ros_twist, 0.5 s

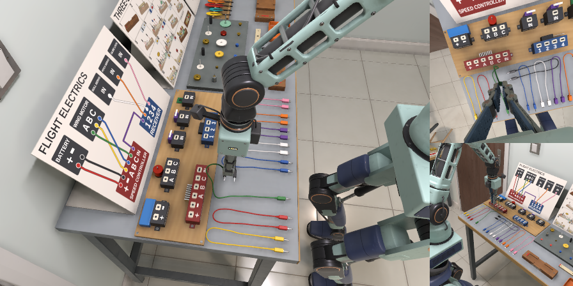R 500 95 123, 5 -1 -100, 2 -100 1, 8. Base. Camera 478 473 764, 8 -57 -82, -99 -13 -1

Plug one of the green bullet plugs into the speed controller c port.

twist: {linear: {x: 0.090, y: 0.004, z: -0.019}, angular: {x: 0.01, y: -0.68, z: -0.02}}
gripper: {position: 0.000}
cmd_vel: {linear: {x: 0.000, y: 0.000}, angular: {z: 0.000}}
